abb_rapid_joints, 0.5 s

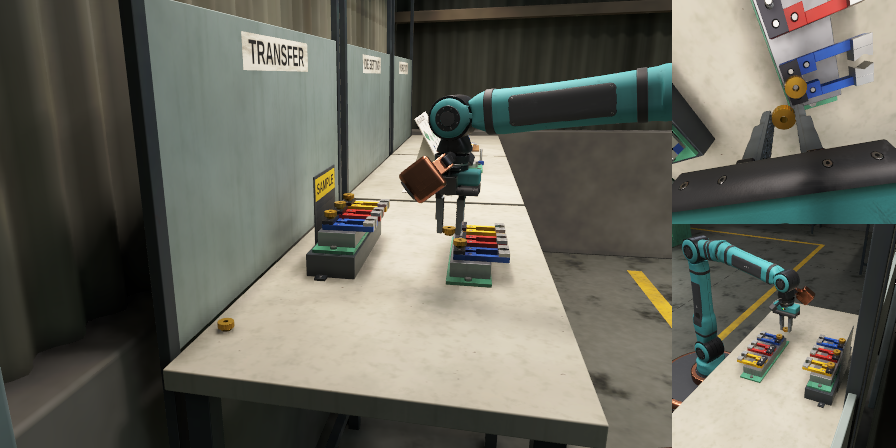R joints 36 -4 101 0 82 -99, 514 -328 106, 1 0 -100, -89 46 -1, 27. Base. Camera 869 699 406, -11 -96 -26, -99 12 -2
MoveAbsJ [36.0,-3.8,101.0,0.3,82.3,-99.0], vmax, fine, tool0;
g_MoveTo 26.6;
Set_base [0.0,0.0,0.0];

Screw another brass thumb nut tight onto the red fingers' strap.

MoveAbsJ [46.7,-2.2,99.4,0.0,82.5,-164.2], vmax, fine, tool0;
g_MoveTo 0.0;
